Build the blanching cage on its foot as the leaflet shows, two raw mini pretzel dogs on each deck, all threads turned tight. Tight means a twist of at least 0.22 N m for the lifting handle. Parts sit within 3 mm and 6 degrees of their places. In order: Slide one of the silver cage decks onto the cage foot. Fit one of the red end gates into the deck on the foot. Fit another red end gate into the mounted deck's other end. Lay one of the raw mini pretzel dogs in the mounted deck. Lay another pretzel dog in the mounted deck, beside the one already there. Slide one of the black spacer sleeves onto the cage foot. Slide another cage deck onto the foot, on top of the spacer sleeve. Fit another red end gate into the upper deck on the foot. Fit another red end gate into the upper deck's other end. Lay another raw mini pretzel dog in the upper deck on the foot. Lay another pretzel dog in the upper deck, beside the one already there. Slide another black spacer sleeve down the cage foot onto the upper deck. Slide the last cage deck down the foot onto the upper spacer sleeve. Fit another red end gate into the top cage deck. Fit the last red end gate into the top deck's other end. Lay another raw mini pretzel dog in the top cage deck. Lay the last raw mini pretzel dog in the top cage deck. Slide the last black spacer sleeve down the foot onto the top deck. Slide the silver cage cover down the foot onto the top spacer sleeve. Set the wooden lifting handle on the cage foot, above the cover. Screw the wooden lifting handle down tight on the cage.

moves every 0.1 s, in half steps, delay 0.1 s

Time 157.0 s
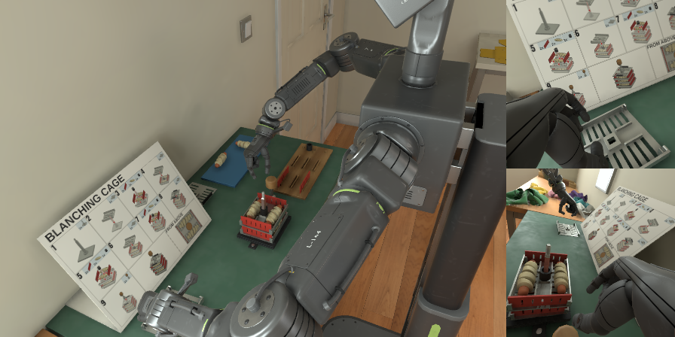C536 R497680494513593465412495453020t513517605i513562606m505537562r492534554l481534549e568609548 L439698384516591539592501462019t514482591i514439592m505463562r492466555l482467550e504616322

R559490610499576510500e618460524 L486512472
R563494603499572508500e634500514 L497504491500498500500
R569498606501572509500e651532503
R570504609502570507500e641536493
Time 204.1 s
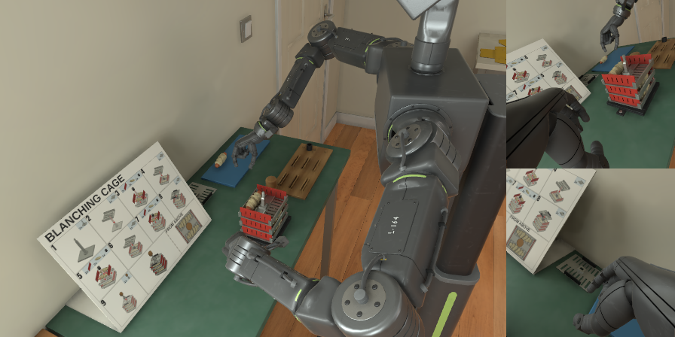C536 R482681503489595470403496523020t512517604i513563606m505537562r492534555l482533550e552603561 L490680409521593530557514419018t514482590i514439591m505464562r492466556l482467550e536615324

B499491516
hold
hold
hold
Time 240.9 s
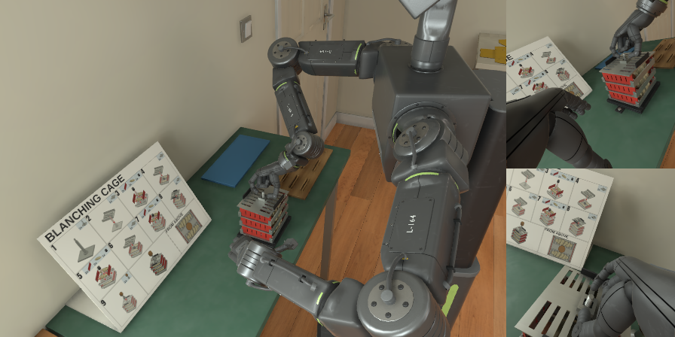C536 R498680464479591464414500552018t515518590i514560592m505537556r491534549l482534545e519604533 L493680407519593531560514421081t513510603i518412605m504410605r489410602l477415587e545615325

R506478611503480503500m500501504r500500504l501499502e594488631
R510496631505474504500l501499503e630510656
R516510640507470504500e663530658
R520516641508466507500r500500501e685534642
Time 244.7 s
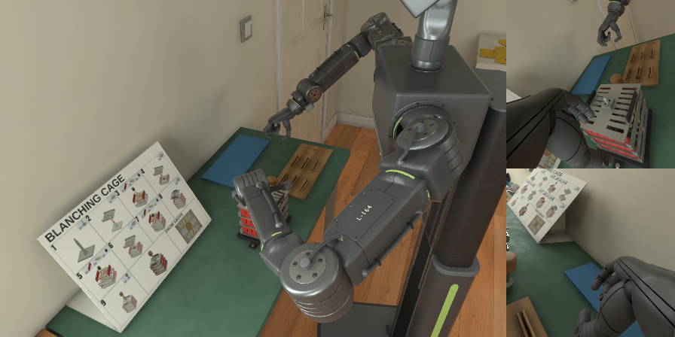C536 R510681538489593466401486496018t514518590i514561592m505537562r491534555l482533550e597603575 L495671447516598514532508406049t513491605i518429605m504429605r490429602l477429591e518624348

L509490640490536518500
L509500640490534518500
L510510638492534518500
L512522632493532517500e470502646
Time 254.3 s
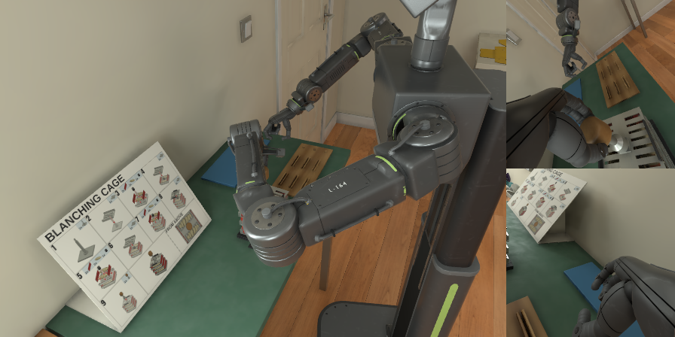C536 R511681538489593465401486496018t514518590i514561592m505537562r491534555l482533550e597603575 L498660464500600499475499403029t514481604i517439605m503441605r490446602l477445592e505620369

L501500496501640498500t500493499i500508499e462436597
L501500496501638498500e464416610
L501500496501636498500i500509498e469388627
Re496500501 L501500496501620498500e482370627
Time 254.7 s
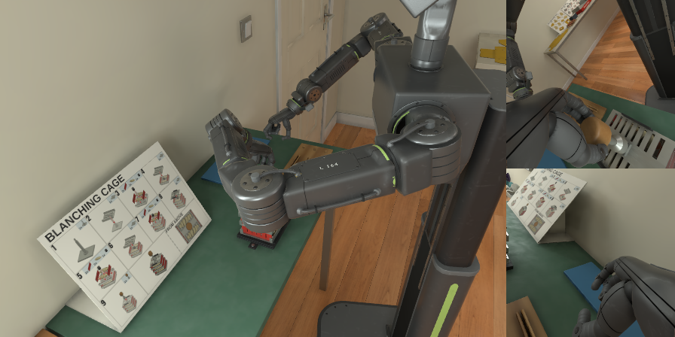C536 R510681538489593466401486496018t514518590i514561592m505537562r491534555l482533550e597603575 L498660464500600500416500446029t513482604i517439606m504440605r490446602l477445592e499613382

L499500496500598500500e496368623
L497500495500562500500i500507499e505402588
Lm500503500
hold
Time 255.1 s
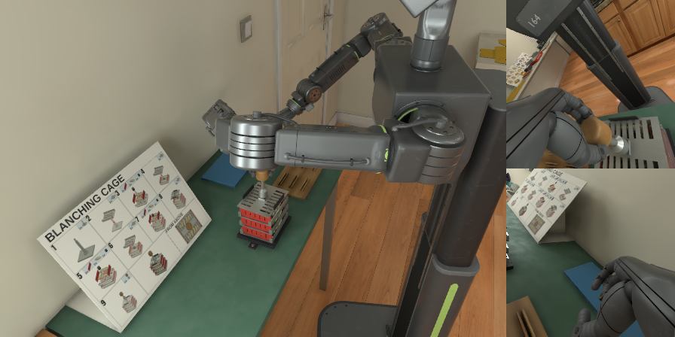C536 R511681538489593465401486496018t514518590i514561592m505537562r491534555l482533550e597603575 L498660465501600500400501493029t513482604i517440605m504441605r490446602l477445592e497594399

L498500493m500503499
hold
hold
Lt501494499i500507499
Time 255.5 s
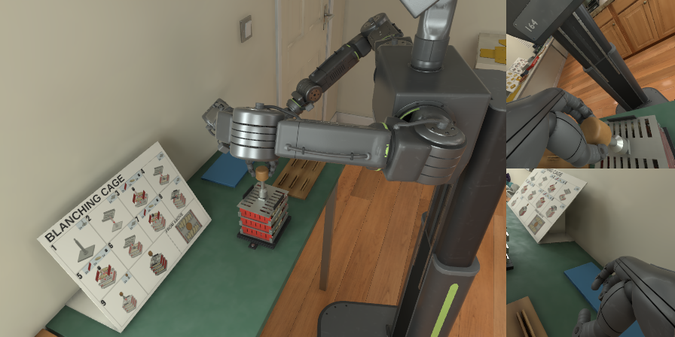C536 R510681538489593465401486496018t514518590i514561592m505537562r491534555l482533550e597603575 L498660464501600500400501496030t513482604i517439606m503440605r490446602l477445592e498591402

Lt500497500i500503500m500501500
Lt500501500i500499500m500499500
Lm500499500r500499500l500499500
Lt500502500i500499500m500499500r500497500l500497500
Lt500503500i500498500m500498500r500496500l500497500
Lt500505500i500496500m500496500r500494500l500494500
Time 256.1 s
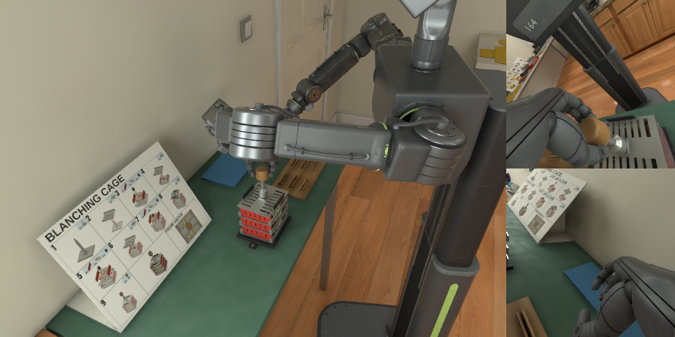C536 R510681538489593465401486496018t514518590i514561592m505537562r491534555l482533550e597603575 L497660464501600499400501496034t512484604i517436606m503438606r490444602l477443592e498591402

Lt500506500i500494500m500493500r500489500l500489500
Li500496500r500489500
Lm500497500
Ll500496500
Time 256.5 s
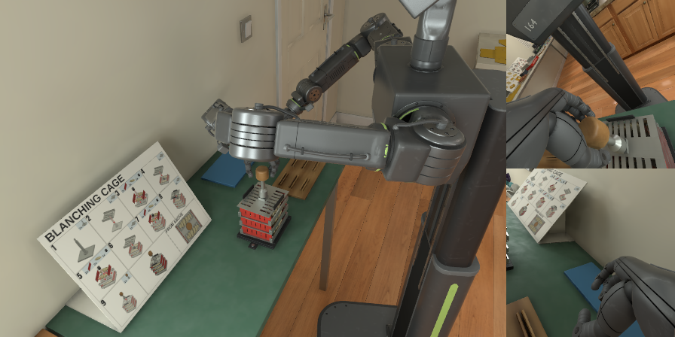C536 R510681538489593465401486496018t514518590i514561592m505537562r491534555l482533550e597603575 L497660464501600499400501496046t512489604i518431606m503431606r490433602l477432592e498591402

L503500497499480508500
L505500497498454518500m500501500
L506498500491416533500
L508498501484384543500e511430453
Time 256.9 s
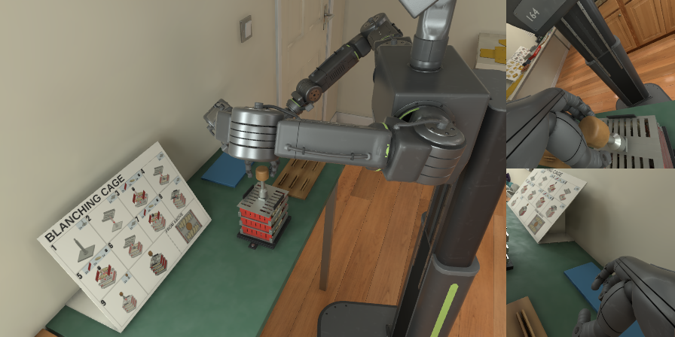C536 R510681538489593465401486496018t514518590i514561592m505537562r491534555l482533550e597603575 L497660464496600498402495483046t512490604i518431606m503431606r490431602l477429592e498590400

L507496504476362543500e515428467
L506496506474352536500e512446481
L504496508480348523500e511458491
L500496506490348511500e509466490
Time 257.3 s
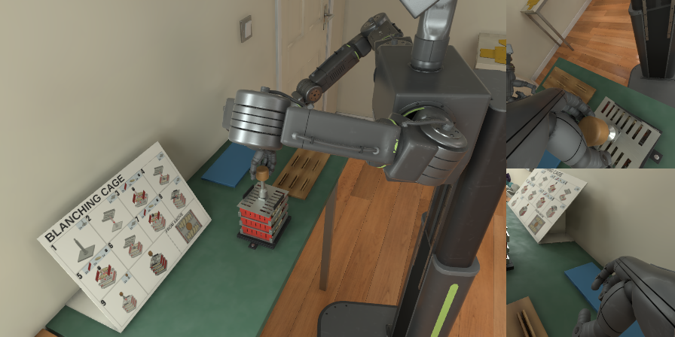C536 R511681538489593465401486496018t514518590i514561592m505537562r491534555l482533550e597603575 L497660464482595475440469426046t512490604i517431606m503432606r490431602l477429592e500579394

L497498501496346505500e510466495
L497498497502346501500e509474492
L497498497502346501500e506484496
L497498497502348501500e501500498
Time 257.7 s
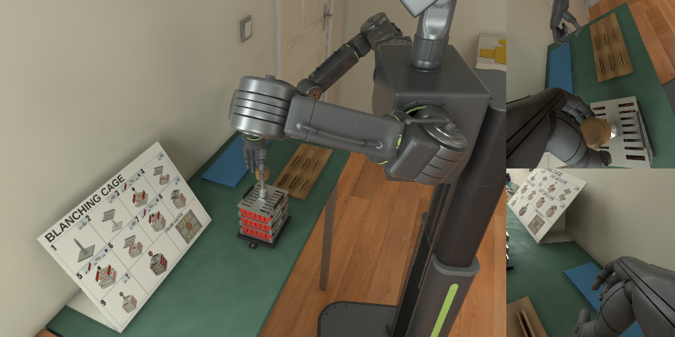C536 R510681538489593465401486496018t514518590i514561592m505537562r491534555l482533550e597603575 L497660464505594465514465407046t512490604i517431606m503432606r490431602l477429592e501574393

L497498497502348501500e497510503
L497498495502346501500e494518506
L498498493502346501500e492524512
L498498493501346503500
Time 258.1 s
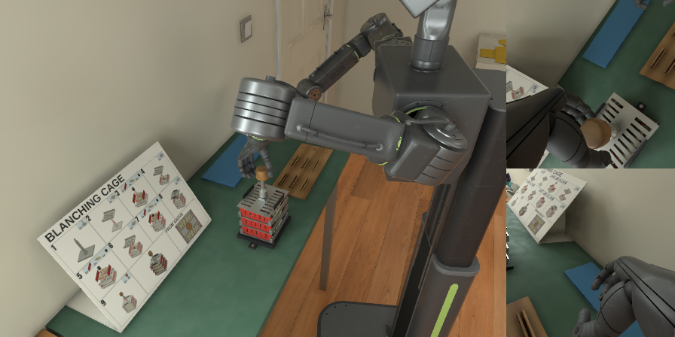C536 R510681538489593465401486496018t514518590i514561592m505537562r491534555l482533550e597603575 L498660464529594480578465448046t512490604i517431606m503432606r490431602l477429592e501574393

L501498492501346503500
L502500492499348502500e500504544
L504500493500362500500e507484549
L504500493498386499500e511478550
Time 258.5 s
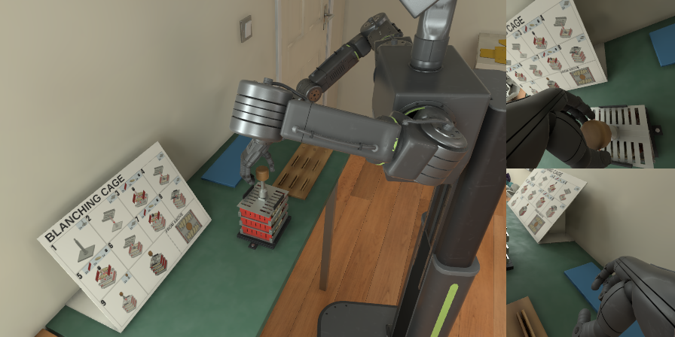C536 R510681538489593466401486496018t514518590i514561592m505537562r491534555l482533550e597603575 L497660464533594508591466521046t512490604i517431606m503432606r490431602l477429592e501576396

L504498493499422502500
L504498495499456502500
hold
hold
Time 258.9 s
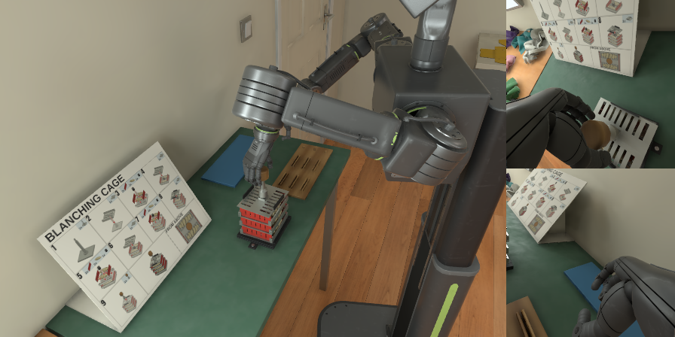C536 R510681538489593465401486496018t514518590i514561592m505537562r491534555l482533550e597603575 L498660464526594521574466558046t512490604i517431606m503432606r490431602l477429592e502573402

hold
hold
Lt500498500m500502500r500502500l500502500
Lt500495500i500504500m500506500r500505500l500505500
Lt500495500l500505500
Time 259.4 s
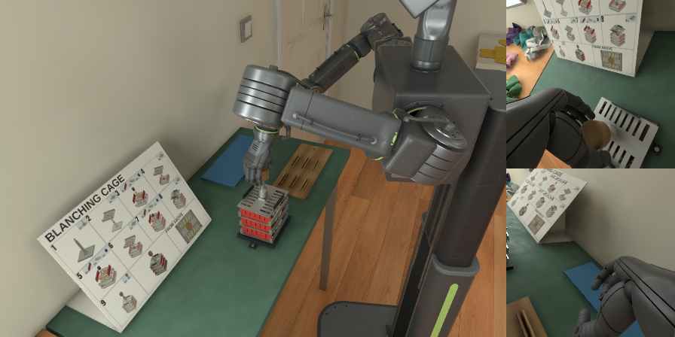C536 R510681538489593465401486496018t514518590i514561592m505537562r491534555l482533550e597603575 L498660464526594522574466559045t512489604i517431606m503433606r490432602l477430592e502573403

Lt500495500i500505500m500506500r500505500l500505500
Lt500496500i500506500m500506500r500505500l500505500
Lt500496500i500507499m500501499r500505500l500505500
Lt500499500i500502499m500502499r500505500l500506500
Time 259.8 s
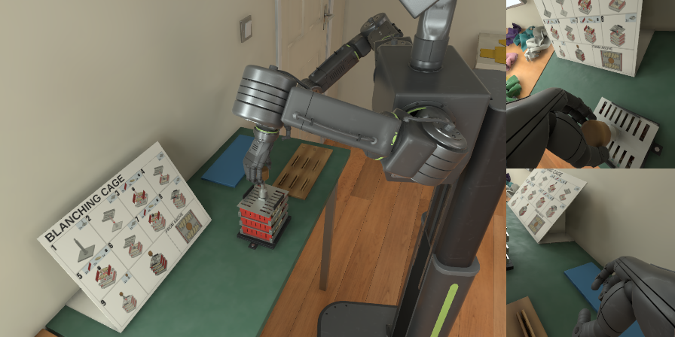C536 R510681538489593465401486496018t514518590i514561592m505537562r491534555l482533550e597603575 L497660464526594521574466559035t512485605i518437606m503438606r490439602l477437592e502573403

Lt500494499i500503499m500503499r500505500
L503498499500502500500t501493499
L501500498500520500500i500504500
L500500500501546498500i500505499m501504499l500501500
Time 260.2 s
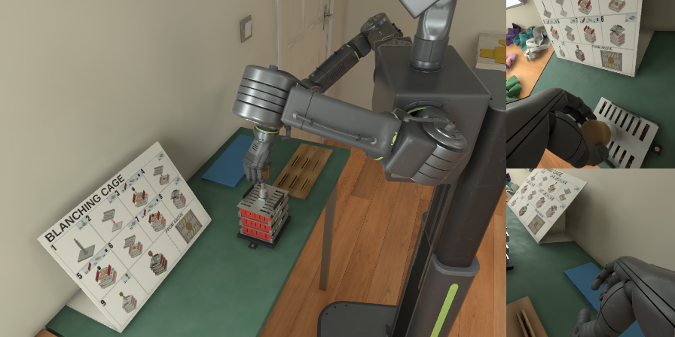C536 R510681538489593465401486496018t514518590i514561592m505537562r491534555l482533550e597603575 L498660464526594521574466558033t513484604i518437605m503438606r490444602l476442592e502573403

L500500500501582498500
L501500503501612498500t499494499e496504467
L503500505500634500500e490524455
L503498505502644501500
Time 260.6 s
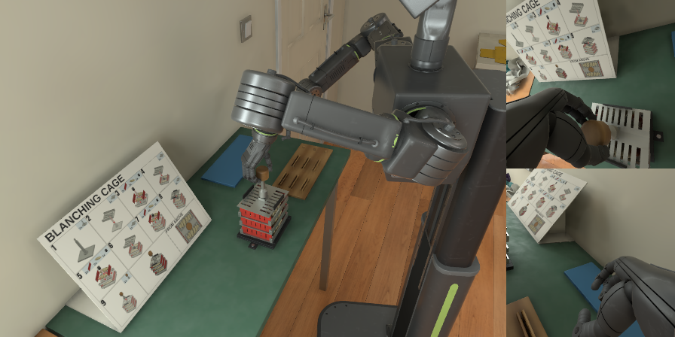C536 R510681538489593465401486496018t514518590i514561592m505537562r491534555l482533550e597603575 L497660464534594508591465522033t514484605i518438605m503439605r490445602l476443592e502574400

L504498506502648501500t499493499
L507500504503648499500t499492499
L508500502503650499500i500505499e495524465
L508500501503650499500
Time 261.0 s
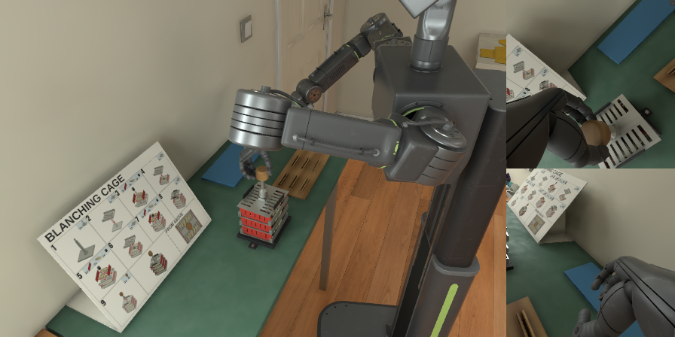C536 R510681538489593465401486496018t514518590i514561592m505537562r491534555l482533550e597603575 L498660465530594482579465450033t513484605i518438605m503439605r490445602l476443592e500578392

L508498501503650499500
L509498499503650499500m500505499
L509500497503650499500
L510500495503650499500e491550501
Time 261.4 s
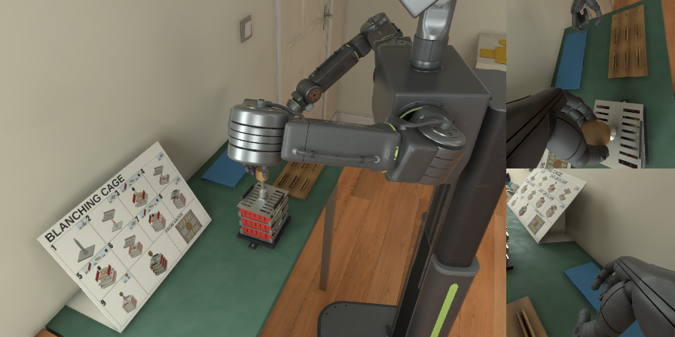C536 R510681538489593465401486496018t514518590i514561592m505537562r491534555l482533550e597603575 L498660465508594466518465408033t513483605i518438605m503438605r490445602l476443592e499583388

L508500494503650499500e492548512
L509500492502650501500e494534525
L507500492500650500500e495526534
L505500491500650500500e497514541
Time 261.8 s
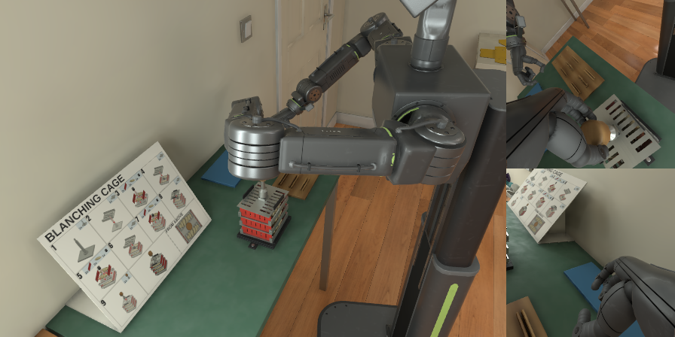C536 R510681538489593465401486496018t514518590i514561592m505537562r491534555l482533550e597603575 L498660465481594471446466423032t513483605i518438605m503438605r490445602l476443592e498590389

L505500491501650498500e500496546
L503500490501650498500t499495499i499504500m501504499e504468558
L501500490501650498500t499494499e510444560
L499498489500648500500t499495499e515434564
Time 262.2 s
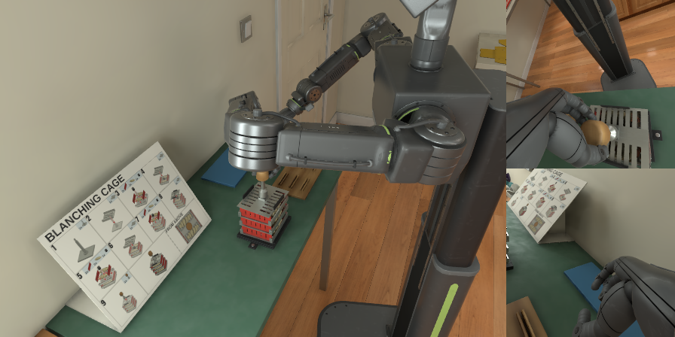C536 R510681538489593465401486496018t514518590i514561592m505537562r491534555l482533550e597603575 L498660464467594494407467486033t513484605i518438605m503439605r490445602l476443592e498590395

L499498491500634500500t499494499e518436561
L498498493500612500500t499493498i500505499e516452547
L499498496500576500500t499493499i500504500
L499500496500542500500t499494499
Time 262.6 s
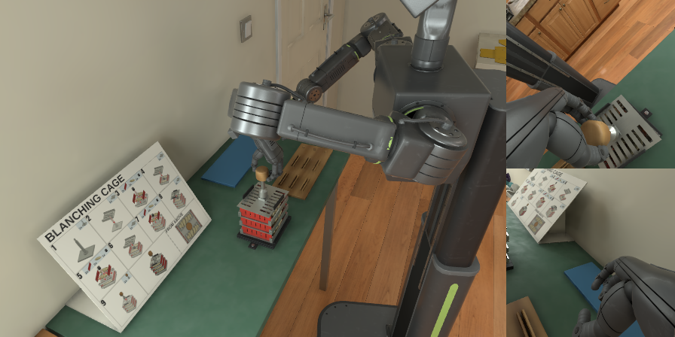C536 R510681538489593465401486496018t514518590i514561592m505537562r491534555l482533550e597603575 L498660464472594517420467550033t513483604i517438605m503439605r490445602l476443592e500581404

hold
hold
hold
hold
Lt500497500i500502500m500502500
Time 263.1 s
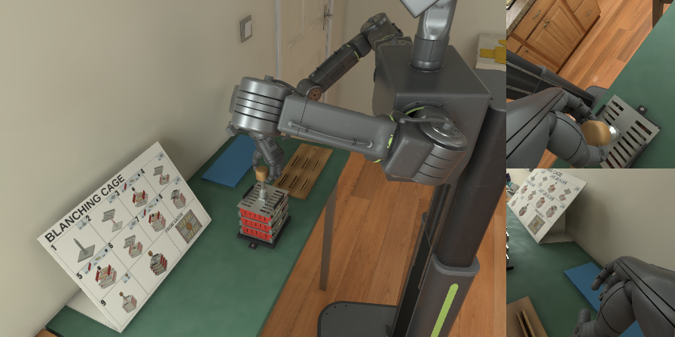C536 R510681538489593465401486496018t514518590i514561592m505537562r491534555l482533550e597603575 L498660464474594520427467559035t512485605i517437606m503438606r490444602l476443592e501579405

Lt500499500i500501500m500501500
Lt500501500i500499500m500499500r500499500l500499500
Lt500501500i500498500m500498500r500498500l500498500
Lt500502500i500498500m500498500r500497500l500497500
L503498499t500503500i500497500m500497500r500497500l500497500
Lt500505500i500495500m500495500r500491500l500491500
Lr500490500l501491500
Lt500502500r500492500
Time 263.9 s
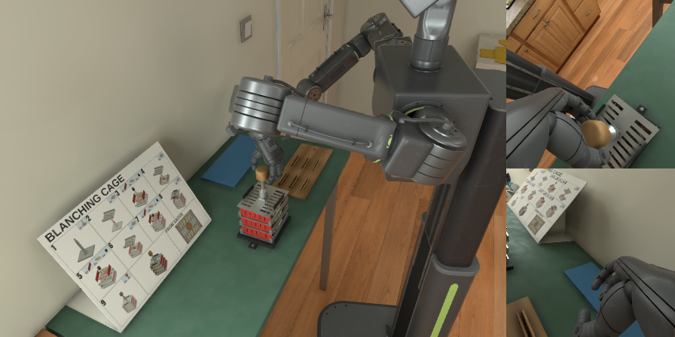C536 R510681538489593465401486496018t514518590i514561592m505537562r491534555l482533550e597603575 L498660464474594520427467559043t512489605i518432606m503433606r490437602l476435592e501579405

Lr500496500l500496500
L503500497500492500500
L503500499500468500500
L502500501500438500500e500498494
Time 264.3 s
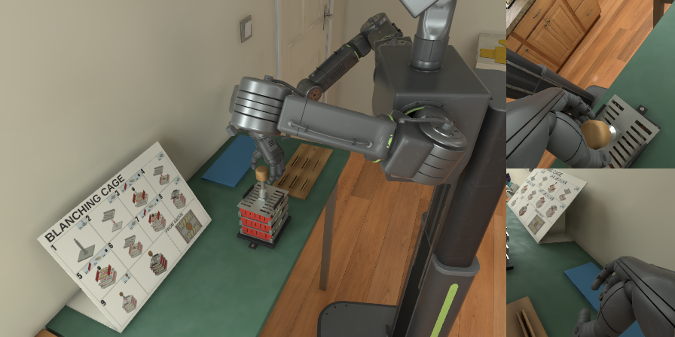C536 R510681538489593465401486496018t514518590i514561592m505537562r491534555l482533550e597603575 L498660464473594520426467558046t512490605i518431606m503431606r490431602l477430592e501579405

L503498503502402501500i500501500
L503498503501376503500
L503498503501360503500e493512464
L501500503500354500500
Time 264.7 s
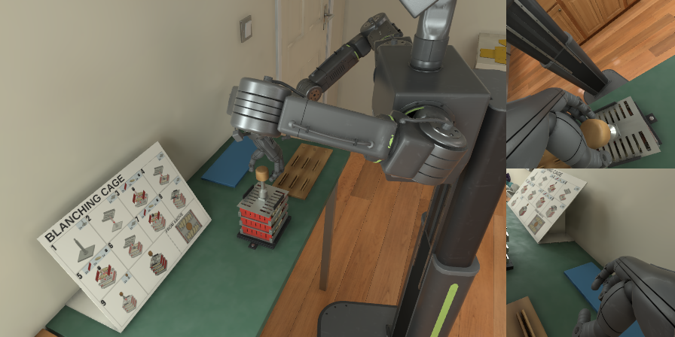C536 R510681538489593465401486496018t514518590i514561592m505537562r491534555l482533550e597603575 L498660464466594504407466514046t512490605i518432606m503431606r490431602l476430592e500579403

L501500504502350501500e493514456
L499500504502350501500e497504457
L499498504502350501500e499500458
L497498501502352501500
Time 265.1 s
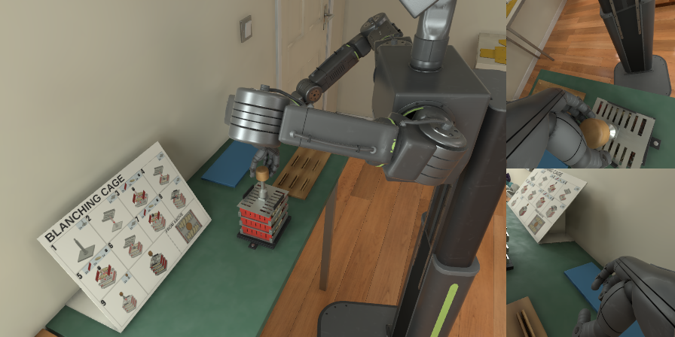C536 R510681538489593465401486496018t514518590i514561592m505537562r491534555l482533550e597603575 L498660464473594478426465443046t512490605i518432606m503431606r490431602l476430592e500580397

L497498501502352501500e509468480
L496498499502350501500e511462491
L498498499503350499500e509474492
L497498497503350499500e506482494
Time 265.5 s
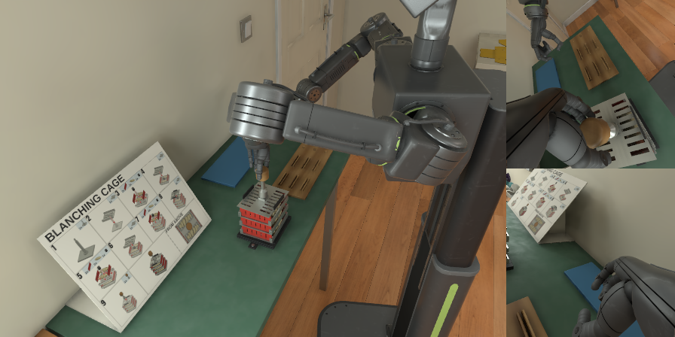C536 R510681538489593465401486496018t514518590i514561592m505537562r491534555l482533550e597603575 L498660464496593465491464407046t512490605i518432606m503431606r490431602l476430592e501576393

L497498497502350501500e503494499
L497498495500350500500e498506506
L497498495499350502500e495512509
L497498495501350503500e491528510
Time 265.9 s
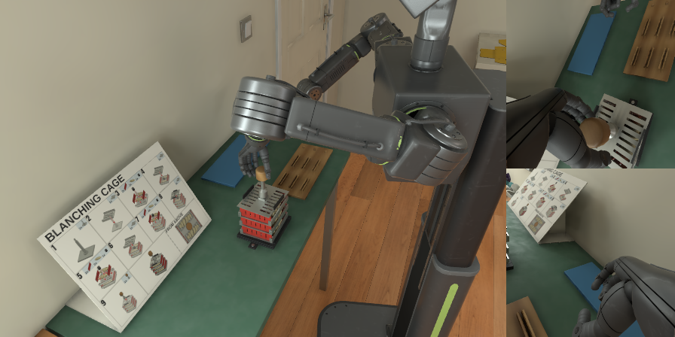C536 R510681538489593465401486496018t514518590i514561592m505537562r491534555l482533550e597603575 L498660464523593473561464429046t512490605i518432606m503431606r490431602l476430592e501574392

L498500493501350503500
L500500494499350502500e498510533
L501500492499350502500
L502498492497358501500e505492550
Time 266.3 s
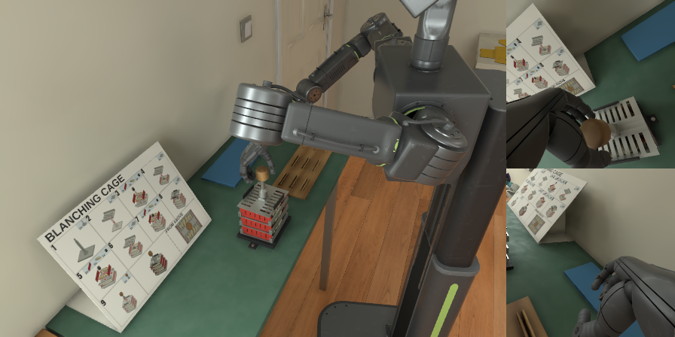C536 R510681538489593466401486496018t514518590i514561592m505537562r491534555l482533550e597603575 L498660464535593498593464495046t512490605i518432606m503431606r490431602l476430592e500577394

L504498493497376501500e507486549
L504498493497404501500e512474546
L504498495499440502500e510478533
hold
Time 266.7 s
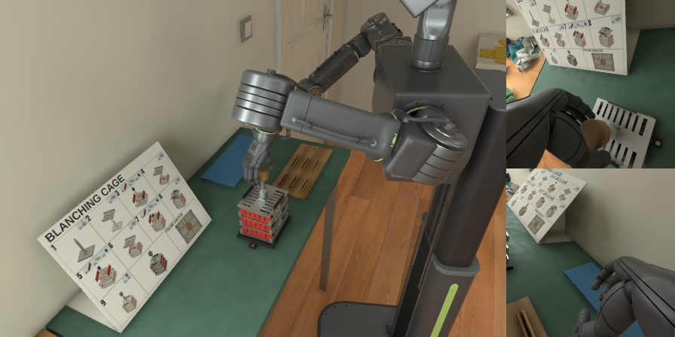C536 R510681538489593465401486496018t514518590i514561592m505537562r491534555l482533550e597603575 L498660464529594519578465553046t512490605i518432606m503431606r490431602l476430592e501575401

L503498497500490500500
hold
hold
Lt500498500i500501500m500502500r500502500l500501500
Lt500495500i500505500m500506500r500505500l500505500
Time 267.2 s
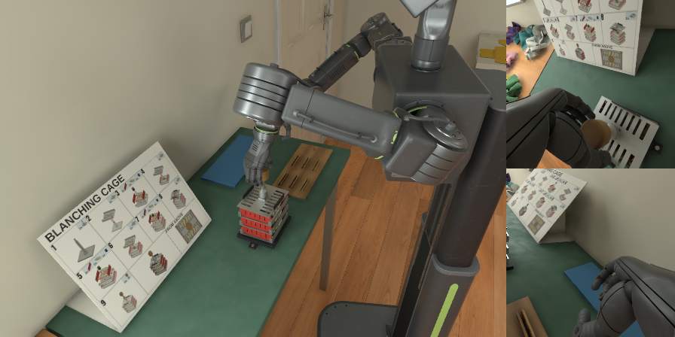C536 R510681538489593465401486496018t514518590i514561592m505537562r491534555l482533550e597603575 L498660464527594521573466559046t512490605i518432606m503431606r490431602l476430592e502573403

hold
Lt500495500i500506500m500506500r500505500l500504500
Lt500496500i500502500m500506500r500505500l500505500
Lt500496500m500501500r500505500
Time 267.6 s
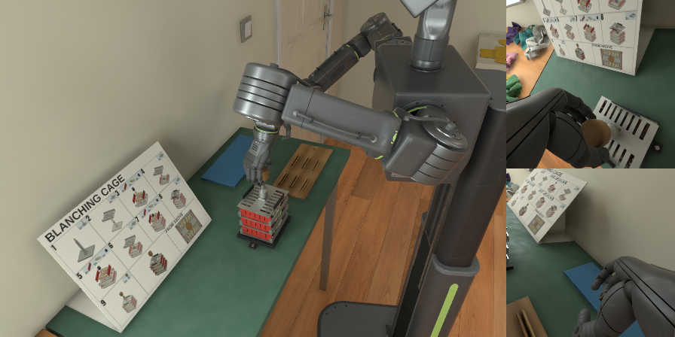C536 R510681538489593465401486496018t514518590i514561592m505537562r491534555l482533550e597603575 L498660464527594521573466559036t512485605i518436606m503437606r490436602l476434592e502573403

Lt500498499i500504499m500501499r500506500l500507500
Lt501493499i500507499m501502499
L503500499500502500500t501492499i500508499m501504499
L501500498500520500500
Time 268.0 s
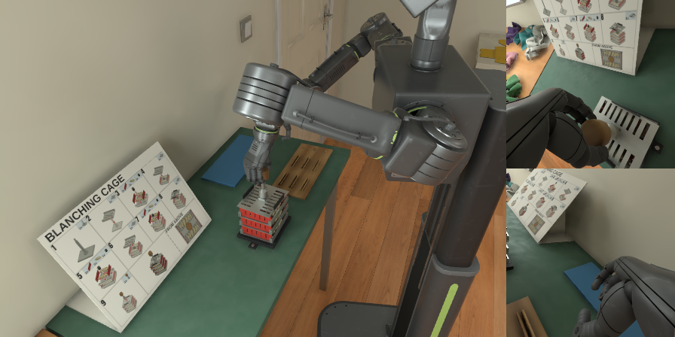C536 R510681538489593465401486496018t514518590i514561592m505537562r491534555l482533550e597603575 L498660464527594521573466559034t512484604i518437606m503438606r490443602l476442592e502573403

L500500500500546500500t501492499m500504499r500501500
L501500503500582500500e498500480
L501500503500614500500
L503498505501634498500e489526450
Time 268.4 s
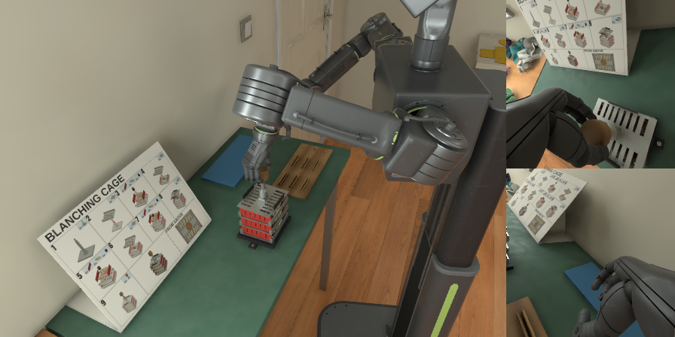C536 R510681538489593465401486496018t514518590i514561592m505537562r491534555l482533550e597603575 L498660464531594515583466544033t513483605i518437606m503439605r490445602l476443592e502573402

L503498503501644498500
L505500504503648499500
L506500502502650501500e493524458
L508500502502650501500
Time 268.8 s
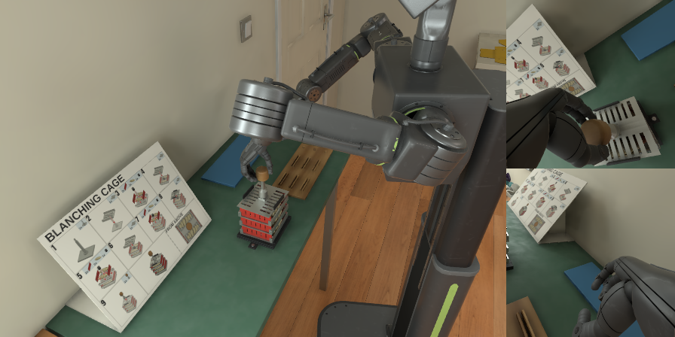C536 R510681538489593466401486496018t514518590i514561592m505537562r491534555l482533550e597603575 L498660464534594490590465476033t513483605i518437606m503439605r490445602l476443592e501576395

L510500501502650501500t499492498i500508498
L511500499501650498500
L509500497501650498500e492538485
L509500497501650498500e492542493
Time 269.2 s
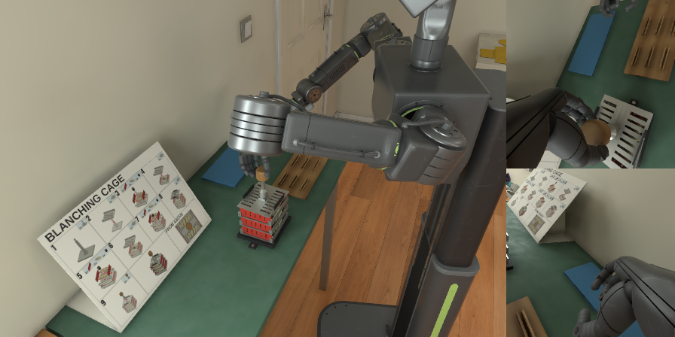C536 R510681538489593465401486496018t514518590i514561592m505537562r491534555l482533550e597603575 L498660465516594469545465418033t513483604i518437605m503439605r490445602l476443592e500580389

L508500494501650498500
L508500494501650498500
L509498492501650498500e492546518
L507498492501650498500e495530530
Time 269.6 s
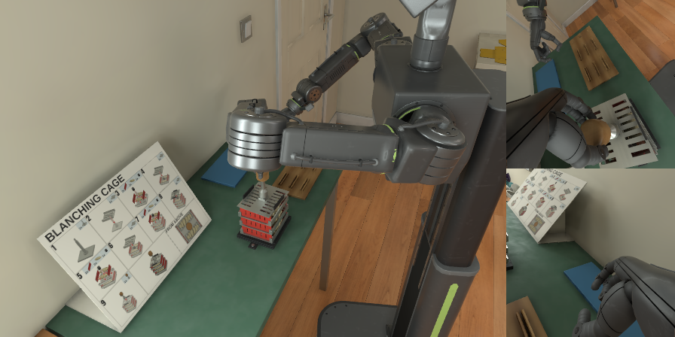C536 R510681538489593465401486496018t514518590i514561592m505537562r491534555l482533550e597603575 L498660465488594467471465411033t513483604i518437605m503438605r490445602l476443592e498587389

L505500491499650497500e497520537
L505500491499650497500e498506544
L503500490499650497500e502480551
L501500490498650499500e508454559
